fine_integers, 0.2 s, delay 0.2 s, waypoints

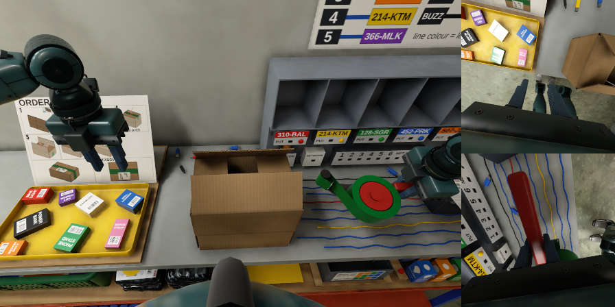R 464 -434 184, 25 -1 -97, -97 0 -25, 22. L 430 244 316, 0 -1 -100, -1 -100 1, 40. Base. Head 0 44. Camera 112 -1 654, 72 0 -70, 0 -100 0
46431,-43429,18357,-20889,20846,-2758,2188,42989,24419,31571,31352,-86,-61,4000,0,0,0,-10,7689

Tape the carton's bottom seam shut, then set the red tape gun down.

46367,-43350,18514,-20911,20883,-2659,43,42922,24391,31592,31340,-88,-47,4000,-1008,8613,-2210,120,7660
